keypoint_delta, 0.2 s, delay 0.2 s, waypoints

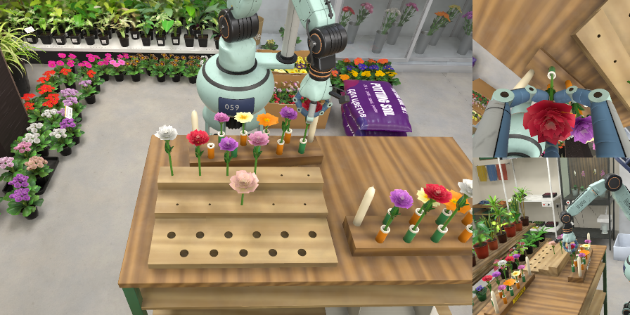R 242 634 859, 1 100 6, -95 2 -30, 10, tips 0 -13 132, 11 7 132, -10 7 132. Base. Camera 820, 2 69 73, 100 -3 0

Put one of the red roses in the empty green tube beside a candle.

R500498500505500502495500498t500496500i503502500m497502500 B500500500
